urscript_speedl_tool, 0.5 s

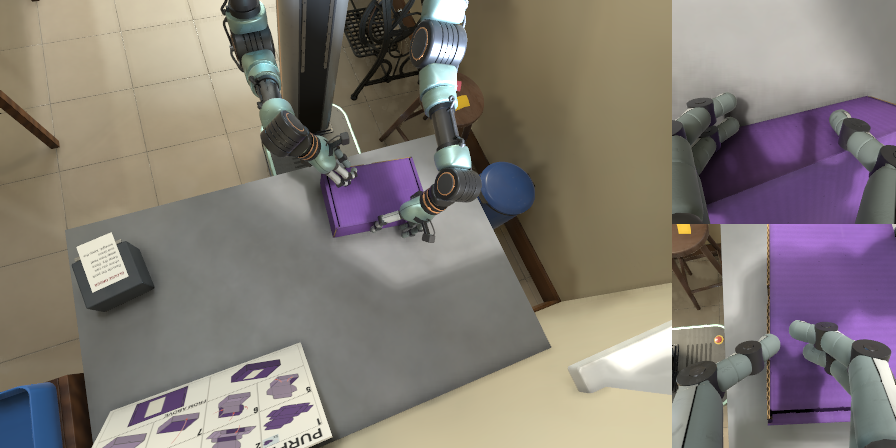R 117 797 429, 66 74 11, 24 -7 -97, 13, tips 0 -12 141, 12 12 143, -12 24 145. L 234 853 289, -37 92 -12, -92 -38 -10, 79, tips 0 48 146, 12 -47 147, -12 -47 147. Base. Camera 895, 10 94 33, 99 -11 0

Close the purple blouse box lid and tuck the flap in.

speedl(in_tool([-0.010, -0.002, 0.008, 0.13, 0.00, 0.10]), a=5) # right
rq_move(210) # right
set_thumb([0.000, -0.006, 0.001]) # right
set_index([0.000, 0.005, -0.001]) # right
set_middle([0.000, 0.005, 0.000]) # right
speedl(in_tool([-0.001, 0.000, -0.001, 0.00, 0.00, 0.00]), a=5) # left
rq_move(96) # left
set_thumb([0.000, 0.000, 0.000]) # left
set_index([0.000, 0.000, 0.000]) # left
set_middle([0.000, 0.000, 0.000]) # left
set_base([0.000, 0.000, 0.000])
